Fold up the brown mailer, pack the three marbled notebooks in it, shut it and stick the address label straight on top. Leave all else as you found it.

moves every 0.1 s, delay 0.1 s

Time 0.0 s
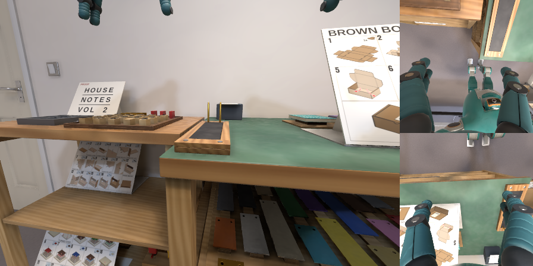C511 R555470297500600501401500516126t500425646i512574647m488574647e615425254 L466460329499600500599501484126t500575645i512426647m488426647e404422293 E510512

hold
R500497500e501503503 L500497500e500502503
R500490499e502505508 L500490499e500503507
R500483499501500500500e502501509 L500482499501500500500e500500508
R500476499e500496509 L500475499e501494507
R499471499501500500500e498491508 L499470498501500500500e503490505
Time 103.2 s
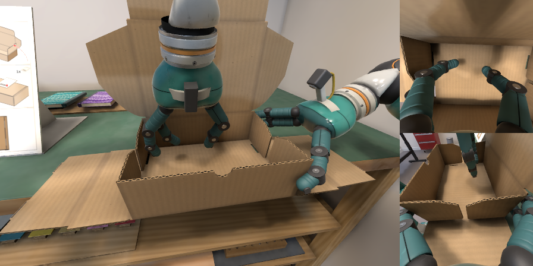C529 R527541310412546488487500599126t500405631i512592635m488584639e597537247 L493532309498596529599499513056t500534646i512478647m488443647e421479278 E491530

Rt500505503i500496502m500494503 L494454485503503489500t500495499i500503499m500505501
Rt500507505i500494503m500491505 L485463482502502486500t500486495i500512496m500518500
Rt500507505i500494503m500490505 L473476479502500483500t500496500i500499500m500507500
Rt500507505i500494503m500489505 L462492477501498482500m500510499
Rt500508505i500494502m500487505 L455504476500497482500m500511500
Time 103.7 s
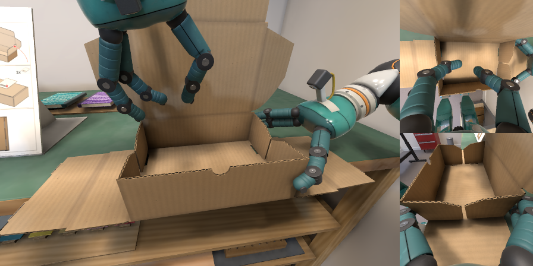C529 R527541310412546488487500599126t500407633i512586638m488582641e597537247 L485515300521592534596474510036t500521644i512483645m488453647e396477266 E491530

Rt500509506i500494503m500487506 L453510477500497483500m500512500
Rt500510506m500486506 L454511477500497483500m500512500
Ri500495503m500486506 L454512477500496483500m500512500
Rt500512507i500493503m500484506 L455513477500496482500m500512500
Ri500492504 L460516476500495482500t500492498i500506499m500505499
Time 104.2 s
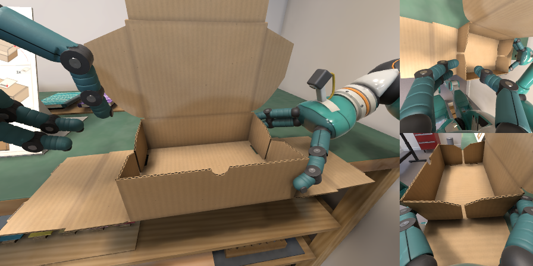C529 R527541310412546488487500599126t500407633i512584640m488582641e597537247 L461520288547581536582445516032t500523646i512478647m488471647e366479225 E491530

Rt500513507i500491504m500483506 L467519475501493483500t500482494i500513496m500510497
L477523474501492484500t500499500i500501500m500502500
Rt500514508i500490505m500482507 L484526474501491484500t500508502i500495501m500502501
L488528474501490484500i500492502
Rt500515508i500488505m500480507 L490527475501490485500
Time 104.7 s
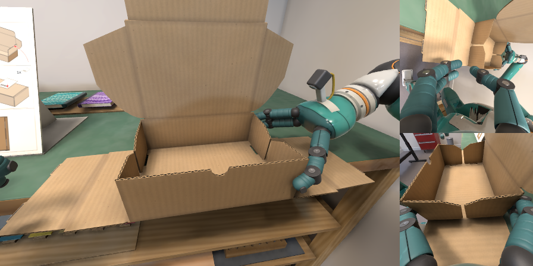C529 R527541310412546488487500599126t500407633i512582640m488581642e597537247 L447531274563563545559423524023t500520645i512481646m488477646e362466196 E491530

L494522481501492488500e500507481
Rt500517509i500486505m500479507e499498499 L495515488501494492500e501522474
L496510491500496494500e502529468
Rt500518509i500486505m500478507 L495511490500497495500e505528470
Rt500519510i500486506m500477508 L496510491501497495500e507528468
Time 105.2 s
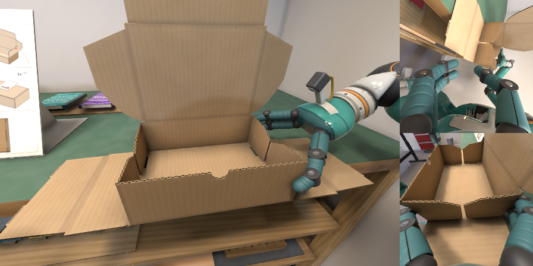C529 R527541310412545488487500599126t500407633i512580641m488580642e597537248 L444540266567550554541414529028t500523645i512478646m488478647e363476182 E491530

Rt500520510i500485506m500476508 L497508493500497496500e508525471
Ri500484506 L498505496500498498500e506515484
Le501503495
hold
hold
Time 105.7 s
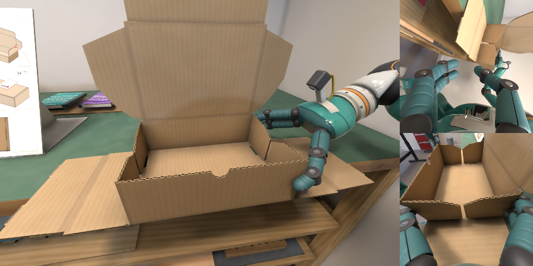C529 R527541310412546488487500599126t500407633i512579641m488580642e597537247 L443543263568547557536412530028t500523645i512478646m488478647e365483175 E491530

Rt500520510i500483506 L496518498503497496500e515535474
L493537495507494492500e536568452
Rt500516509i500485506m500479507 L492540499508493491500e547573454
Rt500514508i500488505m500482506 L491532511507495494500e542559477
Rt500513508i500489505m500484506 L492519524505497496500e522539504
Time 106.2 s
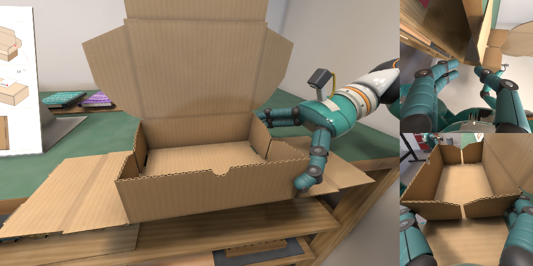C529 R527541310412546488487500599126t500406632i512579641m488579643e597537248 L440557264567533566523406523028t500523645i512478646m488478647e382510159 E491530

Rt500512508i500491504m500486505 L492504533e499517524
Rt500513508i500492504m500488505 L495483529500501500500e482494528
Rm500489504 L499467515499502501500
Rt500515508i500488505m500485505 L507460505498503501500
Rt500519510i500482506m500480506 L513458503498504502500
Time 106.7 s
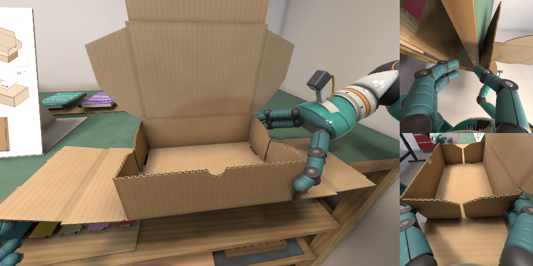C529 R527541310412546489488500599126t500406633i512580641m488579643e597537247 L439547275569532565523405522028t500523645i512478646m488478647e374506170 E491530

Rt500520510i500480507m500479507 L519461505499506503500
Rt500521510i500480507m500478507 L525465506500508503500
Rt500517509i500483506m500481506 L530471509501510504500
Rt500514508i500487505m500485505 L532476511502513505500
Rt500512507i500490504m500488504 L532482513503515506500
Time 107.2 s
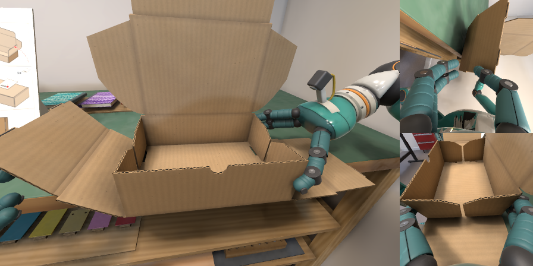C529 R527541310412546489487500599126t500406633i512579642m488579643e597537247 L451531278575536556532407518027t500522645i512478646m488478647e363486192 E491530

R500501499i500492504m500489504 L531488513503516506500t500502501
Rt500511507i500494503m500491504 L529493514503517507500
Rt500512507i500494503 L527497514504517509500
Rt500518510i500485506m500482506 L526501514504516509500
Rt500521511i500481507m500479507 L525504514504516508500
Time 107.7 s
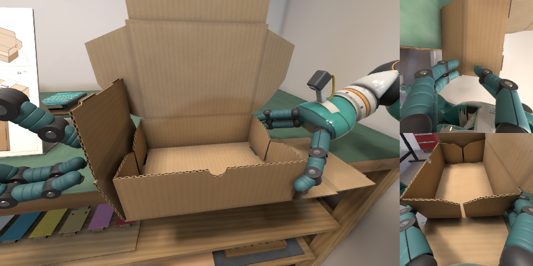C529 R527541309412546488487500599126t500407633i512580641m488580643e597537247 L468527286583545532548412498028t500523646i512478646m488478647e366491215 E491530

Rt500522511i500480507m500478507 L519505510504512506500t500502500
L509503505
hold
hold
hold
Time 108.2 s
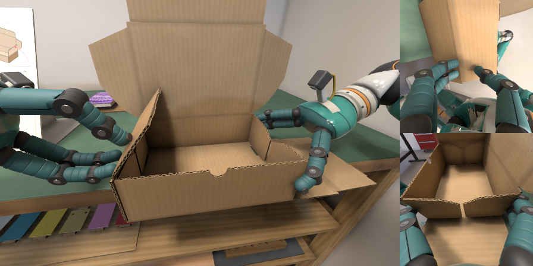C529 R528541310412546488487500599126t500407633i512579642m488579643e597537247 L472528288584549524552415490028t500523645i512478646m488478647e369494223 E491530

Rt500515508i500486505m500485505 L502501502501499507500
Rt500504503i500496502m500496502 L503502503502497515500
Rt500499499i500501499m500501499 L503502504503496518500t500501501
Rt500498498i500502499m500502499 L502502505503496518500
Ri500501499m500502499 L503504504502496518500t500499501
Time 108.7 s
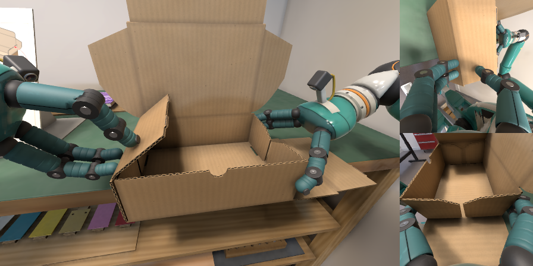C529 R527541310412546488487500599126t500405631i512582640m488581641e597537247 L473529290569566530571430489031t500526646i512478646m488478647e370488231 E491530

Rt500499499 L503506504501495518500t500498500
L503512504501494516500t500497500
L502517504501494515500t500496499
Rm500499500 L501517502500494516500
L500514502499493518500t500495499
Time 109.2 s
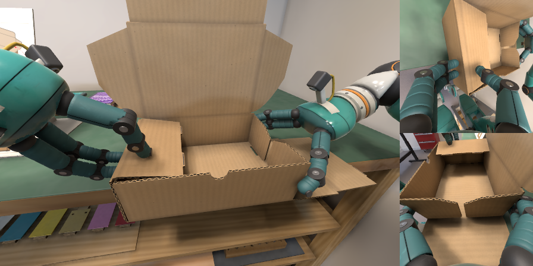C529 R527542309412546488487500599126t500403630i512583639m488583641e597537247 L474534292545582537588454495030t500525646i512478646m488478647e378490244 E491530

Ri500498501 L500512501499493518500
L500511500500493518500
Rt500501501m500499500 L502510498500492518500t500496499
Ri500497502 L504510498499492518500t500496499
L505510498499493518500
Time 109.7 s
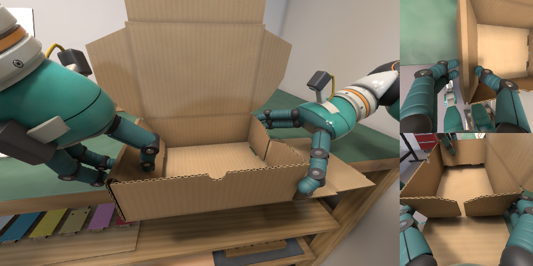C529 R527541309412546488487500599126t500403630i512582640m488582641e597537247 L475539292508591540599487509027t500522645i512478647m488478647e393492260 E491530

Rt500502501i500498501 L506509499499493517500
L504506499500496511500
hold
Lt500499500i500502500
hold
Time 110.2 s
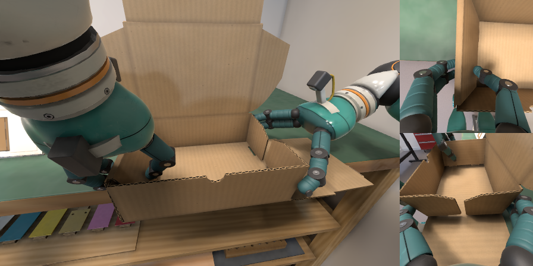C529 R527542309412546488487500599126t500403630i512582640m488582641e597537247 L476540292494591541599500514027t500521645i512477647m488477647e404492267 E491530

Rt500502502 Lt500500501m500502500
Rm500500501 Lt500501501i500503500
Lm500503499
R500499499 Li500503499
hold
Lt500501500
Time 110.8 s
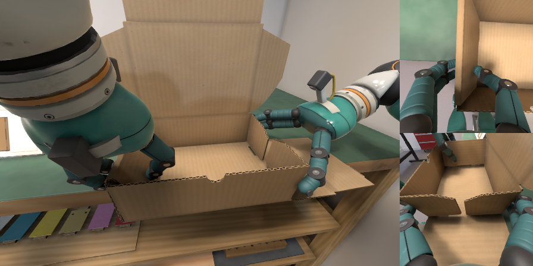C529 R527541309412546488486500599126t500403631i512582640m488583641e597537247 L475540291494591541599500514028t500522646i512478647m488478647e404492267 E491530

Rt500502501
hold
Rm500499500 Lt500500499
Rt500502501
Lt500494498i500505499m500504499
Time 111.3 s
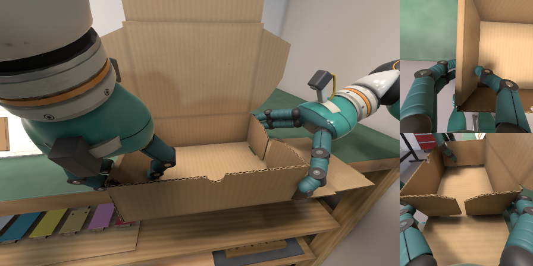C529 R527541309412546488486500599126t500404630i512582640m488582641e597537247 L475540291494591541599500514029t500524645i512478647m488478646e404492267 E491530

L498501499499499501500t500483494i500512496m500512496
L495500499499499502500t500473489i500520493m500520493
L495500499499499503500t500474488i500522492m500521492e500494503
R499500500 L496499499500498503500i500520492m500519492e502490506
Rt500503502i500498501 L499499500500498503500t500484493i500518493m500517493e505489507
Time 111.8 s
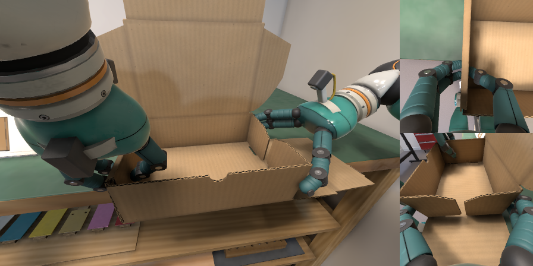C529 R527541309412546488486500599126t500403630i512582640m488582641e597537247 L473540291490591540599504516003t500509641i512488644m488488643e405490268 E491530

L500499500499498504500e508489508
L500499500499498504500e509489508
L500500499499498504500t500482491i500518492m500518493
Rt500502502 Le506494504
hold
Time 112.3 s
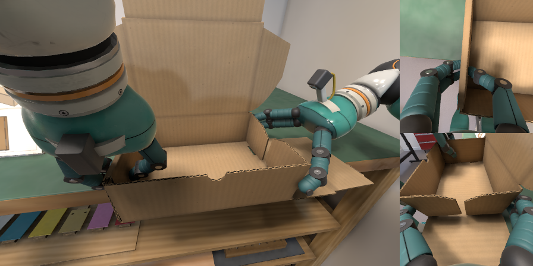C529 R527541309412546488486500599126t500403630i512582640m488582641e597537247 L473540291483591538598510519003t500509642i512489645m488489645e408485272 E491530

Rt500503503 L499500500500500501500i500519491m500519491
Ri500498501
L500502500
L500504500e500496501
L500504500e500495501
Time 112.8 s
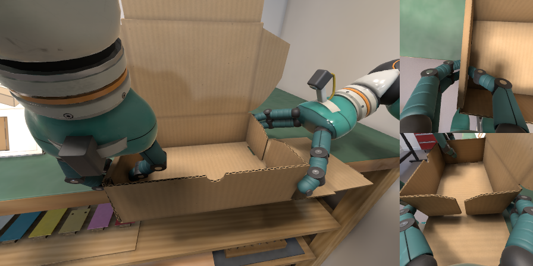C529 R527541309412546488486500599126t500404631i512582640m488582641e597537247 L473541291482591538598511519003t500509642i512489645m488489645e409484272 E491530

Rt500502501 Le500497501
hold
hold
R493500501 L494502501
R486500502 L489502501
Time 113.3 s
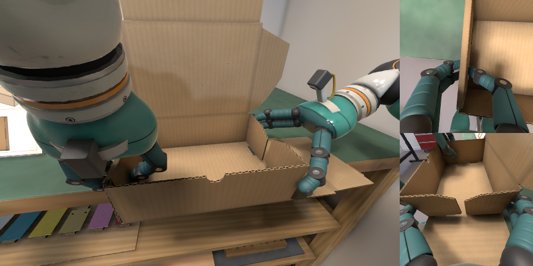C529 R526541309412546488486500599126t500404630i512582640m488582641e596537247 L472541291482590539598511519003t500509642i512489645m488489645e408483272 E491530

R482500502 L486502502
R482500501 L487502502t500483492i500520490m500519490
R488500500t500503502 L492501501
hold
R498500500
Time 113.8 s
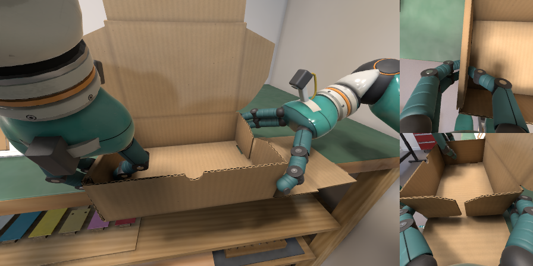C529 R520541310412546488486500599126t500403630i512582640m488582641e594538249 L467541292482591538598511519003t500509642i512489645m488489645e403482270 E491530

hold
Lt500487494i500515493m500515493
Ri500497502 Lt500496498i500505498m500505498
Lt500501500i500499500m500499500
Lt500502500i500498500m500498500
Rt500502502 Lt500503501i500498500m500498500
Lt500504501i500497500m500497500
Lt500516502i500488500m500487500
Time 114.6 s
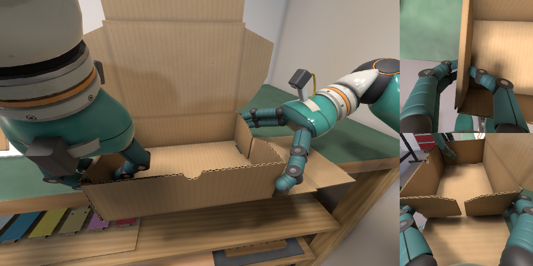C529 R520541310412546488486500599126t500403630i512582640m488582641e593538249 L467541292482591538598511519014t500514643i512483646m488483646e403482270 E491530

Ri500497501 Lt500519502i500486500m500485500
Ri500497501 Lt500519501
R500500500 Lt500513501i500496501m500496501
Rt500501501 L500499501500500499500t500508501
L498489505500501497500t500503501m500502501
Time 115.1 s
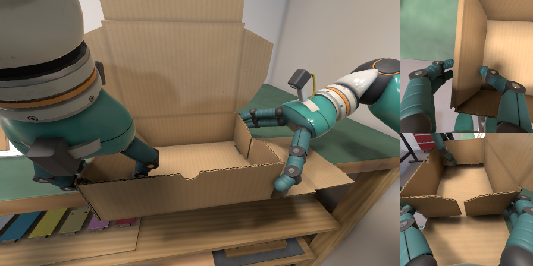C529 R520541310412546488487500599126t500403630i512581640m488582641e593538249 L467541292483591538598511519049t500537645i512471647m488471646e403482270 E491530

Rt500501500 L496477508500501497500t500500501
L494468511500500499500t500497500m500501500
Ri500498500 L493466512500498502500t500495500
L485471510500498504500t500494500
L478481505500499504500t500497499i500503499m500503499
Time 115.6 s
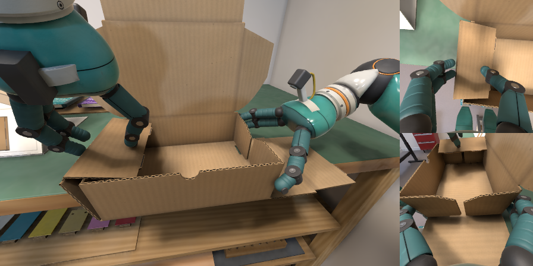C529 R520541310412546488487500599126t500403630i512581640m488582641e593538249 L463526297482591538597511520045t500534646i512472647m488472647e399472269 E491530

Rt500500501i500499501 L483497502t500487497i500510498m500510498
Rt500499500i500508497m500503499 L493510501t500480494i500516496m500515496
Rt500502502i500507498m500501500 L499516500t500499501i500497501m500497501
Rt500505503i500502499m500498501 L501515500t500508503
Rt500503502i500499500m500498501 L501511499t500514504i500490502
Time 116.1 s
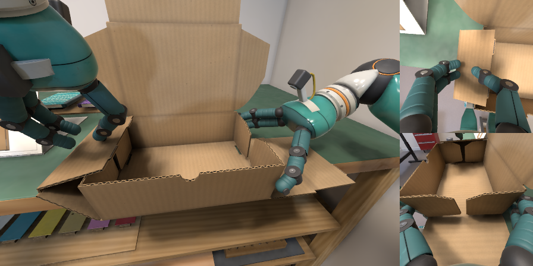C529 R520541310412546488487500599126t500403630i512588638m488584641e593538249 L459528298481590539597512520025t500518642i512476646m488476646e396473266 E491530

Rt500503502i500497502 L500509499t500516504
Rt500502501i500498502 L500509499498500500500t500519505
Rt500501501m500499501 Lt500521506
Ri500499501m500500501 Lt500523506
Ri500499500 Lt500525506
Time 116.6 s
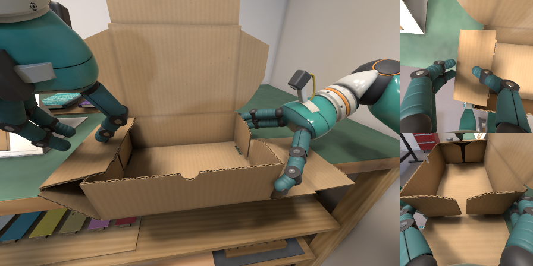C529 R520541310412546488487500599126t500403630i512588638m488585641e593538249 L459528298481590539597511521030t500520642i512472647m488473647e395473266 E491530

Ri500499500m500499500 Lt500526506
Rm500499500 Lt500528505
L501510500t500529505
Rt500501500 Lt500530504
Ri500500501 Lt500530504
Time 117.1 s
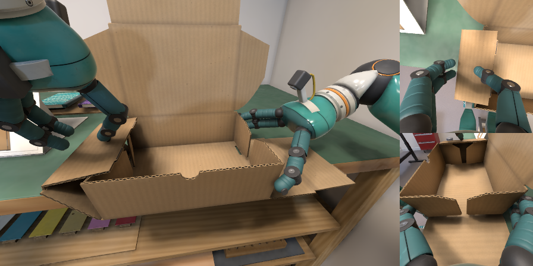C529 R520541310412546488486500599126t500403630i512588637m488585640e593538250 L459527298482590539597511521034t500524644i512472647m488473647e395473266 E491530

Lt500530504
L501512500498500502500t500528503
hold
Ri500499500
hold
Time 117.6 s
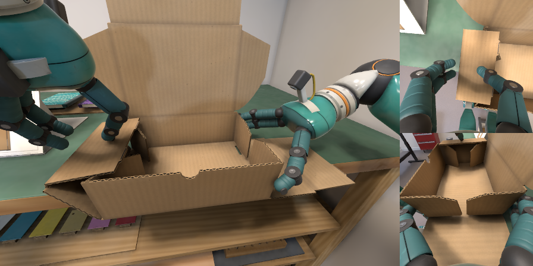C529 R520541310412546488487500599126t500404630i512589638m488585640e593538250 L459527298482590540597510521039t500529644i512472647m488473647e395472266 E491530

Lt500525503
L501512501t500519503i500502500m500502500
L499508500498502497500t500502503i500505500m500505500
L496501498498505491500t500499502m500505500
L494496496498507486500t500497501i500504500
Rt500501501 L493492495499507484500m500502499
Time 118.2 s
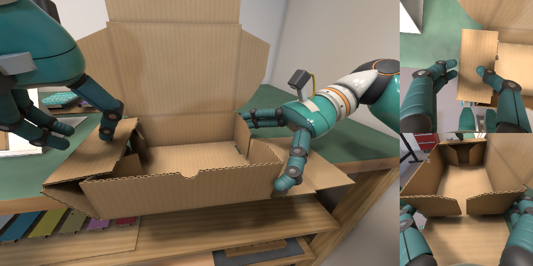C529 R520541310412546488487500599126t500403630i512588637m488584640e593538249 L458527297493592539599501516034t500528646i512476647m488477647e386472258 E491530

Rm500499501 L492492495500506483500t500491497i500506498m500507498
L493496495500504483500t500486495i500510497m500510497
L493499495499504482500t500499500i500499500m500499500
L493501494499503482500
Rm500499500 L492502494499502482500i500495502m500494502
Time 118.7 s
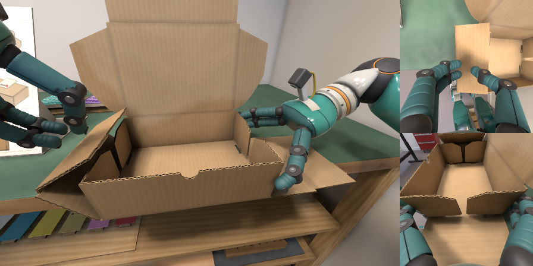C529 R520541310412546488487500599126t500403630i512588637m488585641e593538249 L454524294526589537595470507020t500519644i512482645m488482645e371471237 E491530

L493502494499503482500e483493462
L493502495500502482500
L494503494500501481500
L494504494500501481500
L494504495500501482500
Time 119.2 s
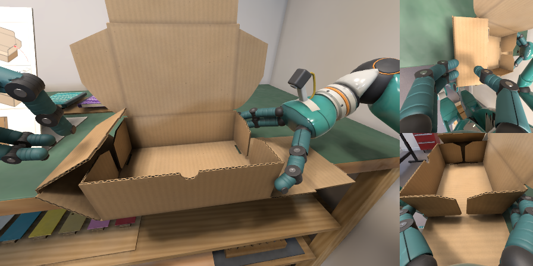C529 R520541310412546488487500599126t500403630i512588637m488584640e593538249 L451525290558574535578437504028t500523645i512478647m488478647e364469219 E491530

L495505494501500482500
L496506494501499482500
L496507494502499482500
L497507494502499481500
Rt500501501 L497507494502499481500
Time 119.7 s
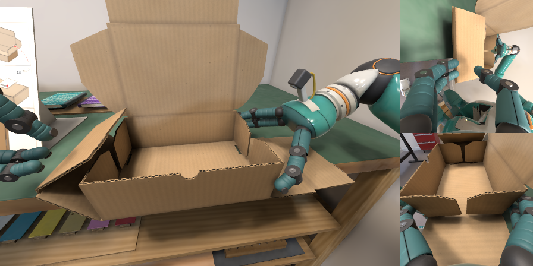C529 R520541310412546488487500599126t500403630i512588637m488584640e593538249 L450527287577552537555417503028t500523645i512478647m488478647e362476207 E491530

L498506493502499482500
L498504495501499487500
L499502498
hold
hold
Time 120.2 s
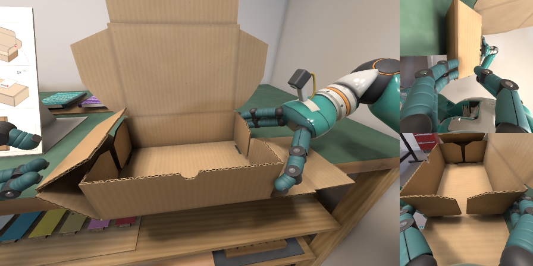C529 R520541310412546488487500599126t500403630i512588637m488584640e593538249 L449529285586534539536407502028t500523645i512478647m488478647e363488200 E491530

hold
hold
Rt500502502i500498501m500499501 L507508502503501493500
Rt500506504i500495503m500495503 L514513504505502488500e513544499
Rt500511507i500491505m500490505 L519506504504507495500
Rt500512507i500489505m500488505 L522495504502511507500m500494502
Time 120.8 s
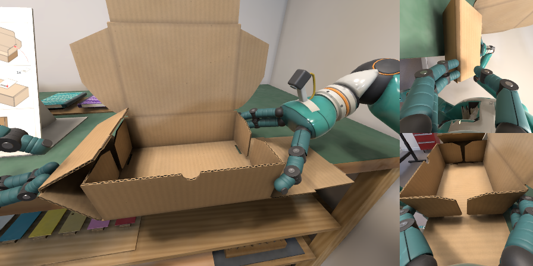C529 R520541310412546488487500599126t500405631i512587638m488584641e594538249 L453531286590523537526404497023t500523645i512478647m488486644e367499202 E491530

Rt500508505i500493503m500490504 L522492504501510514500m500489504
Rt500504503i500499501m500494503 L519493504501508517500m500491503
Rt500503502i500502500m500496502 L514495503501505518500m500495501
Rt500502502 L512497503502503518500m500497501
Rt500501500i500501499m500497501 L509499504502500518500m500501500
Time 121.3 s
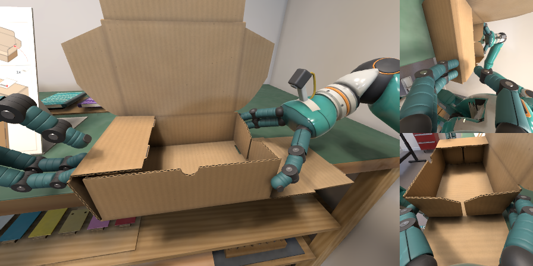C529 R520541310412546488486500599126t500408633i512584640m488581642e593538249 L462529288585547525550414489029t500523645i512478647m488475647e365482219 E491530

Rt500499500i500501499m500498501 L507500505501497517500m500503499
Rt500499499i500502499 L506501504501496517500
Rm500498501 L505502504502495518500
Rm500498501 L505503505502495518500
L505505506501495517500
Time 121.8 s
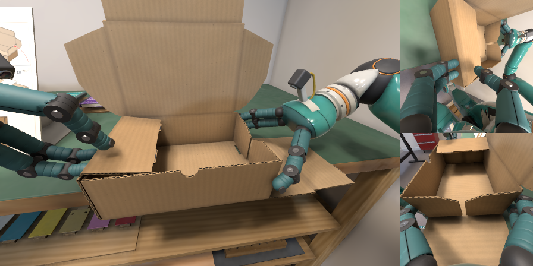C529 R520541310412546488487500599126t500405632i512586639m488582642e593538249 L465530290564570531576436490028t500523645i512478647m488478646e368472232 E491530

Ri500499500 L503510506501495517500
Rt500502502m500497502 L502515505501494516500
Ri500498501m500496502 L501515502500493516500
Rt500503502i500498501m500495502 L501511501500493517500
Rt500502501i500499501m500496502 L502508501500494518500e524503533
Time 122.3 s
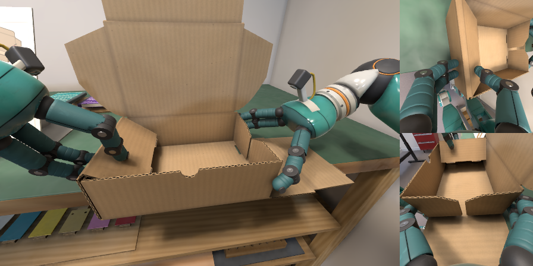C529 R520541310412546488487500599126t500405632i512585639m488583642e593538249 L466535292536585538592461499029t500523645i512478647m488478646e376477246 E491530

Rt500501500m500497501 L503508502500494518500e528502535
Rm500498501 L505509503500493517500
L506509504501493516500
Rt500502502m500497502 L504505503501496511500
Rt500504503i500497501m500495502
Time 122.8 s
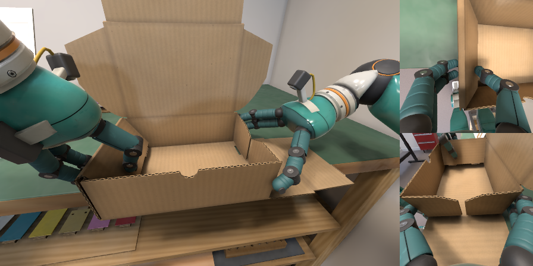C529 R520541310412546488487500599126t500405631i512585639m488583642e593538249 L467539294505591541599490510029t500524645i512477647m488477646e391479262 E491530

hold
Rt500502502i500498501m500496502 Lm500501500
Rt500501501i500501500
Rm500497502 Lt500495499i500505498m500504499
Rm500498501 L499501500t500484495i500513496m500512497
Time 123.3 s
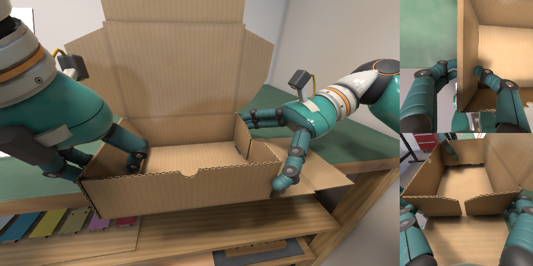C529 R520541310412546488487500599126t500405632i512585640m488582642e593538249 L467540294503591541599492510029t500523645i512477647m488477647e391479262 E491530

Rt500501500i500501499 L498500500t500475489i500521492m500520493
L498499500t500475487i500522491m500522491
Rt500501501m500499501 L498499500t500482491i500521492m500521492
Rt500502502m500497501 L498499500t500486494
Rt500505504i500497502m500495503 L497499500t500485493i500517494
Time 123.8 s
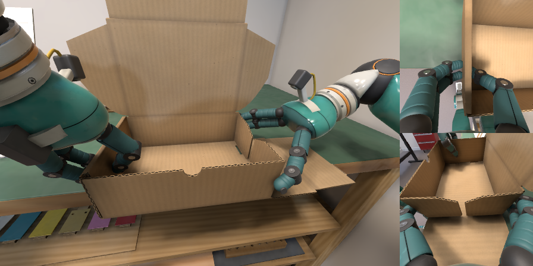C529 R520541310412546488487500599126t500404631i512586639m488583642e593538249 L466540294503591541599492510004t500509641i512488644m488488644e390479261 E491530

Rt500504503m500495502 L497498500t500483491i500517493
Rt500503502i500499501m500496502 Lt500481491i500517493m500517493
Rt500501501m500497501 L499499500
L499500500
Rm500498501 Lt500480490i500518492m500518492
Rt500501501m500499501
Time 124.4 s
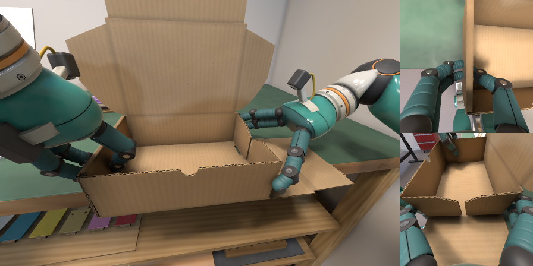C529 R520541310412546488487500599126t500405632i512585640m488583642e593538249 L465539294503591541599492510004t500510643i512489645m488489645e389478260 E491530

Ri500500499
hold
Rt500501500i500501499
hold
Lt500480489i500519491m500519491
Ri500501500 L500500500499498505500
L501501500499496510500
Rm500499500 L503502500499495512500
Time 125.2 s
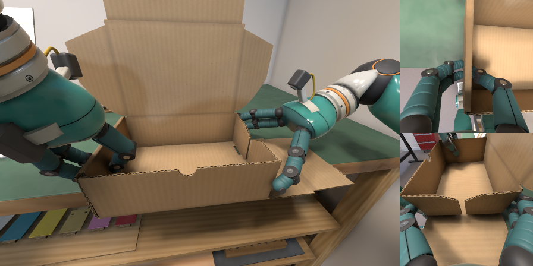C529 R520541310412546488487500599126t500405632i512587639m488582642e593538249 L465539294495591540599499513003t500510643i512489645m488489645e393478264 E491530

L503502501498494512500
L502502501498494512500
L502502500499495511500
L501501500499497507500t500482491i500520490m500521489
hold
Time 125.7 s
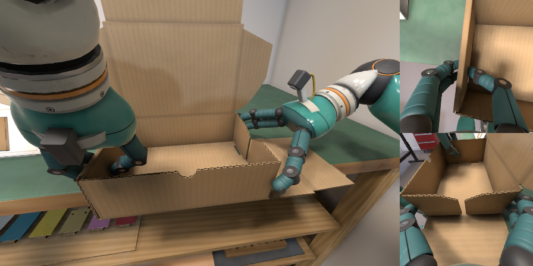C529 R520541310412546488486500599126t500405632i512587639m488582642e593538249 L465540294474589537596519522003t500508642i512488646m488488646e406479272 E491530

hold
L500502500500499503500e506496504
L501503500499498505500e512493508
L501504501499498506500e515492509
L501505501499497506500t500484492i500522489e515493508
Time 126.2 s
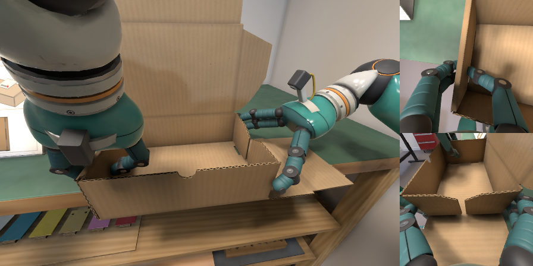C529 R520541310412546488486500599126t500405632i512587639m488582642e593538249 L465540294468588536594524524002t500507641i512488646m488488646e410476274 E491530

L501506501499497506500e515494507
L501506501499498505500e514495506
L500506501499499503500t500486494i500523488m500523488
hold
hold
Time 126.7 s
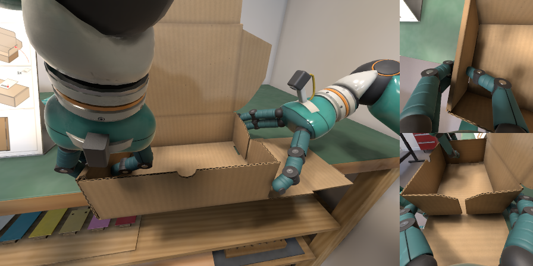C529 R520541310412546488487500599126t500405632i512587639m488583642e593538249 L465541295461586534591531526002t500507641i512488646m488487646e415473277 E491530

Rt500501501
Lt500493498i500512495m500513495
Lt500500499i500501500m500501500
Lt500502500i500499500m500499500
Lt500503501i500498500m500498500
Lt500504501i500497499m500497499
Lt500507502i500494500m500495500
